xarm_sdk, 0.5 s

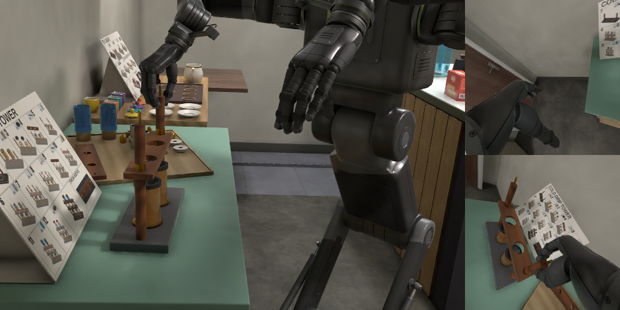R 376 -323 254, 0 0 -100, 100 -8 0, 13, tips 14 32 124, 24 59 125, 11 61 125, -10 41 57, -22 42 51. L 511 199 344, 0 0 -100, -100 0 0, 96, tips 15 12 123, 21 -106 124, 4 -106 125, -13 -107 122, -28 -104 102. Base. Camera 1140 632 528, -70 -65 -31, -69 72 4
right.set_servo_cartesian([375.6, -323.3, 254.1, 179.8, 0.1, 85.3])
right.set_gripper_position(118)
right.move_thumb(13.7, 31.8, 123.8)
right.move_index(24.2, 59.3, 124.8)
right.move_middle(11.3, 61.1, 125.4)
right.move_ring(-10.3, 41.4, 56.6)
right.move_little(-21.8, 41.9, 51.3)
left.set_servo_cartesian([511.2, 199.5, 344.3, -180.0, 0.0, -89.9])
left.set_gripper_position(850)
left.move_thumb(15.1, 12.0, 123.1)
left.move_index(21.1, -105.7, 124.2)
left.move_middle(4.0, -106.2, 125.3)
left.move_ring(-12.5, -106.9, 121.5)
left.move_little(-28.1, -104.4, 102.2)
base.move(0.0, 0.0, 0.0)

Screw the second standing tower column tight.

right.set_servo_cartesian([374.4, -323.5, 254.9, 179.9, -0.2, 74.3])
right.set_gripper_position(0)
right.move_thumb(21.7, 68.2, 105.3)
right.move_index(20.3, 42.1, 116.9)
right.move_middle(5.1, 45.0, 118.1)
right.move_ring(-10.4, 42.5, 55.9)
right.move_little(-21.3, 41.1, 51.8)
left.set_servo_cartesian([510.5, 199.4, 344.5, -180.0, 0.0, -89.9])
